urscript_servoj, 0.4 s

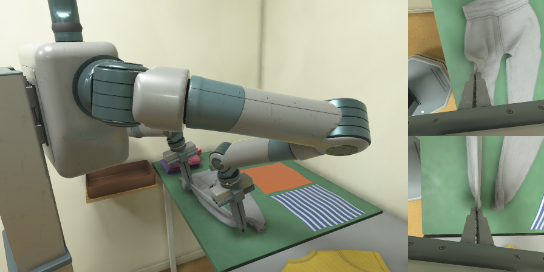R joints 79 40 -124 132 41 -74 32, 431 -210 840, 22 -7 -97, 94 -26 23, 3. L joints 42 35 -72 127 39 -97 155, 457 117 852, 22 -6 -97, 94 -25 23, 3. Torso joints 810. Base. Camera -127 -736 1414, 58 74 -33, 78 -63 -3
servoj([1.3833, 0.6930, -2.1708, 2.2998, 0.7232, -1.2938, 0.5571]) # right
rq_move(248) # right
servoj([0.7244, 0.6087, -1.2590, 2.2198, 0.6768, -1.6844, 2.6972]) # left
rq_move(249) # left
set_torso([0.810])
set_base([0.000, 0.000, 0.0000])

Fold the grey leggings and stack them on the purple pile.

servoj([1.2328, 0.6243, -2.2111, 2.3388, 0.4597, -1.4701, 0.7200]) # right
rq_move(255) # right
servoj([0.5938, 0.6652, -1.3312, 2.2641, 0.4065, -1.5700, 2.7261]) # left
rq_move(255) # left
